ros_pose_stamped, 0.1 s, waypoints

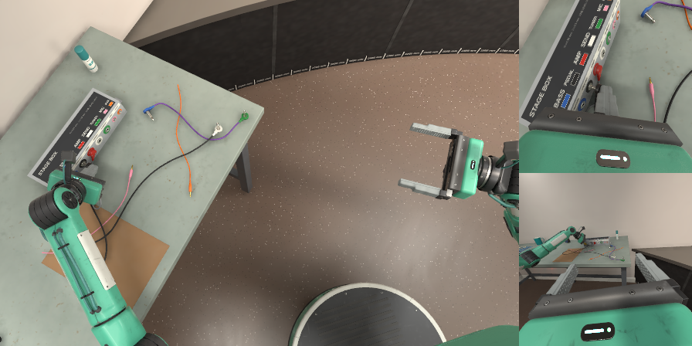R 509 -67 246, 56 82 -7, 83 -56 5, 110. L 764 622 36, 64 -15 -76, -52 -81 -27, 0. Camera 340 288 959, 30 -8 -95, -29 -96 -1
right_pose: {position: {x: 0.5091, y: -0.0674, z: 0.2463}, orientation: {x: -0.639, y: -0.357, z: -0.609, w: 0.304}}
right_gripper: {position: 0.1100}
left_pose: {position: {x: 0.7637, y: 0.6218, z: 0.0364}, orientation: {x: -0.885, y: 0.308, z: -0.347, w: 0.034}}
left_gripper: {position: 0.0000}

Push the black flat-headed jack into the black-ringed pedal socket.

right_pose: {position: {x: 0.5095, y: -0.0667, z: 0.2461}, orientation: {x: -0.639, y: -0.357, z: -0.610, w: 0.304}}
left_pose: {position: {x: 0.7666, y: 0.6255, z: 0.0354}, orientation: {x: -0.885, y: 0.312, z: -0.345, w: 0.028}}
